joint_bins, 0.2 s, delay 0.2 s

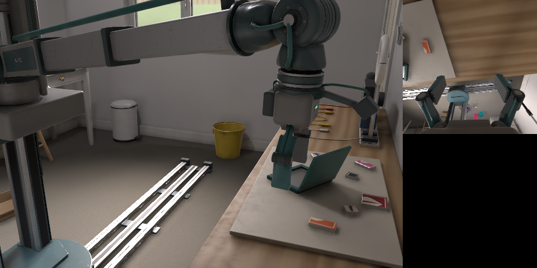R joints 21 98 285 298 0 -99 -16, 1010 -366 198, -2 0 -100, -9 -100 0, 96. Torso joints 582. Base. Camera 1078 -902 440, -35 88 -32, 93 37 0

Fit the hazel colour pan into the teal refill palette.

121 124 129 128 132 131 217 118 128 128 128 128
